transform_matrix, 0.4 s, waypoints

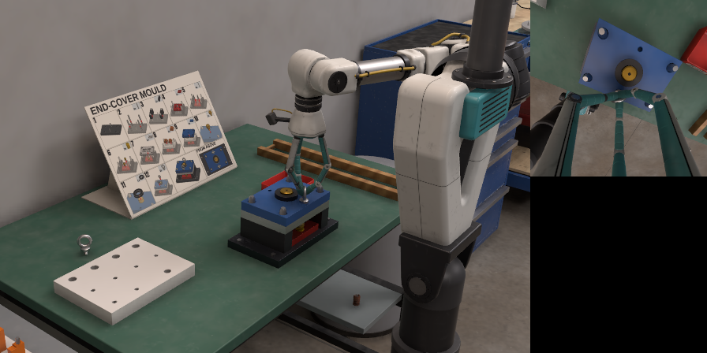R 436 -232 992, 0 0 -100, -10 -100 0, 0, tips 0 -6 197, 6 -1 196, -2 3 197. Base. Camera -413 1047 1735, 55 -73 -42, -79 -61 3
matrix: 0.995 -0.096 -0.002 0.436 -0.096 -0.995 0.000 -0.232 -0.002 0.001 -1.000 0.992; gripper: 0.000; thumb: 0.000 -0.006 0.197; index: 0.006 -0.001 0.196; middle: -0.002 0.003 0.197
base: 0.000 0.000 0.000

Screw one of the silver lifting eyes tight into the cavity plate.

matrix: 0.995 -0.101 -0.003 0.435 -0.101 -0.995 0.002 -0.231 -0.003 -0.002 -1.000 0.992; thumb: 0.000 -0.002 0.196; index: 0.003 -0.002 0.195; middle: 0.001 0.001 0.196
